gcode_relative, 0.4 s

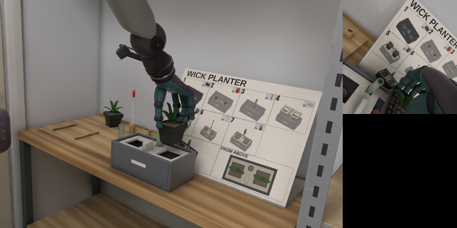R 468 -275 161, 0 0 -100, 97 -25 0, 52, tips 15 13 124, 21 81 125, 4 81 125, -12 81 122, -28 90 109. Base. Camera -313 -588 410, 90 35 -26, 38 -92 7

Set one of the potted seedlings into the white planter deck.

G91 G1 X-0.3 Y0.1 Z-4.8 A0.0 B0.1 C-0.3 S37.7
